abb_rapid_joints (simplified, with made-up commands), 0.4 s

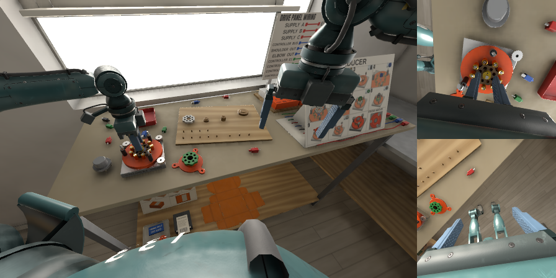R joints 115 30 -92 102 -66 96 -107, 408 -86 219, 0 0 -100, 0 -100 0, 110. L joints 118 72 -120 115 96 -83 -18, 393 338 72, 0 -1 -100, 85 53 0, 27. Torso joints 393. Base. Camera 109 22 426, 71 19 -68, 26 -97 0
T_ROB_R: MoveAbsJ [115.4,29.6,-91.7,101.5,-66.1,96.1,-107.1], v10, fine, tool0;
T_ROB_R: g_MoveTo 110.0;
T_ROB_L: MoveAbsJ [118.0,72.1,-120.1,115.3,96.4,-83.4,-17.5], v10, fine, tool0;
T_ROB_L: g_MoveTo 27.0;
Set_torso [392.9];
Set_base [0.0,0.0,0.0];

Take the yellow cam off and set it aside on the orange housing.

T_ROB_L: MoveAbsJ [116.5,72.0,-120.5,115.3,95.3,-81.9,-17.4], v30, fine, tool0;
Set_base [0.0,-0.1,0.0];
